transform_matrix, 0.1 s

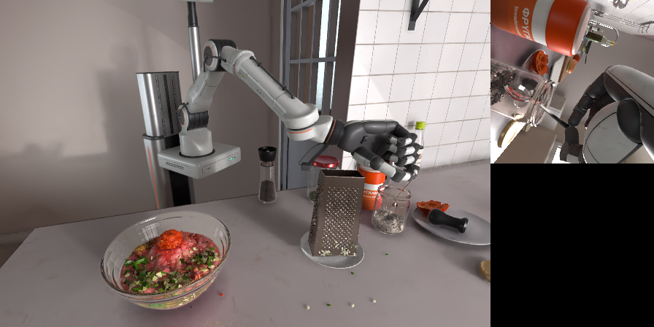R 939 -112 159, 89 -27 -36, 29 96 0, 0, tips 24 54 155, 26 76 157, 9 62 99, -14 58 87, -30 57 79. Camera 964 -768 408, -58 73 -35, 79 61 -3
matrix: -0.348 0.291 0.891 0.939 0.105 0.957 -0.271 -0.112 -0.932 -0.001 -0.363 0.159; gripper: 0.000; thumb: 0.024 0.054 0.155; index: 0.026 0.076 0.157; middle: 0.009 0.062 0.099; ring: -0.014 0.058 0.087; little: -0.030 0.057 0.079

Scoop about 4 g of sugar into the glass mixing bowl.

matrix: -0.242 0.186 0.952 0.935 0.101 0.981 -0.166 -0.112 -0.965 0.056 -0.256 0.164; thumb: 0.024 0.057 0.152; index: 0.027 0.073 0.155; middle: 0.008 0.062 0.100
